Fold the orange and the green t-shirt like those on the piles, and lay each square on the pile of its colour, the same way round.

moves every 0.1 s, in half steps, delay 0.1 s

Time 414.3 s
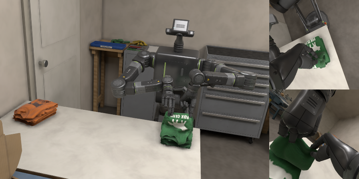C522 R562664590494582444497443418002t513533624i525548625m508552628r490543556l478542551e488653646 L589663586494583444513445418000t517457624i524442625m501448624r490457556l478458551e665614607

R493464469508498498500 L495464470508498498500
R493464471506496501500 L496464472506496501500
R495462470506494501500 L498462476506494501500
R499462471506492501500 L499462480506492499500e483478498
R501462471506492499500 L501462479506492499500
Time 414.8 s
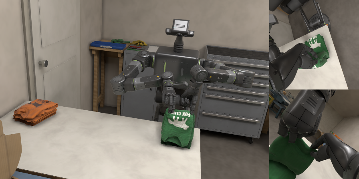C522 R560655581495586449499449414002t513533624i525548625m508552628r490543556l478542551e488647643 L588655579496586450516451414000t517457624i524442625m501448624r490457556l478458551e660611606

R504462472508492498500 L505462478506492501500
R506462474508492500500e505466486 L508464482508492500500
R509464477506492501500 L508466484506492499500
R508468480504492499500 L507468488504492499500t503469483
R505476486504494499500 L504476493504494499500
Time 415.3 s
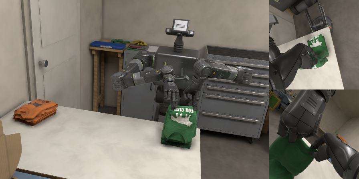C522 R562646574499589455506455411002t513533624i525548625m508552628r490543556l478542551e489639640 L589646573500590456522457412000t517457624i524442625m501448624r490457556l478458551e657607606

R502482491 L503482495
R501490496500498500500 L501490498502498500500
hold
hold
hold
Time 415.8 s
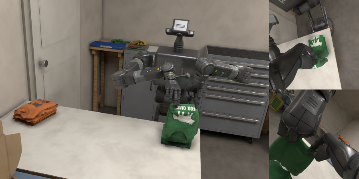C522 R563643571501590457508457410002t513533624i525548625m508552628r490543556l478542551e490636639 L590642572501591458524459412000t517457624i524442625m501448624r490457556l478458551e656605606

hold
hold
hold
hold
hold
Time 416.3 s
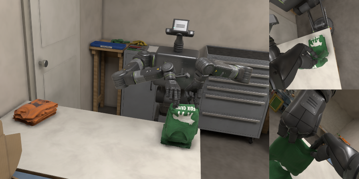C522 R563643571501590457508457410002t513533624i525548625m508552628r490543556l478542551e490636639 L590642572501591458524459412000t517457624i524442625m501448624r490457556l478458551e656605606

hold
hold
hold
hold
hold
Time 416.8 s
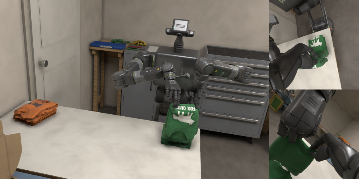C522 R563643571501590457508457410002t513533624i525548625m508552628r490543556l478542551e490636639 L590642572501591458524459412000t517457624i524442625m501448624r490457556l478458551e656605606

hold
hold
hold
hold
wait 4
R498502500 L498502500498500500500
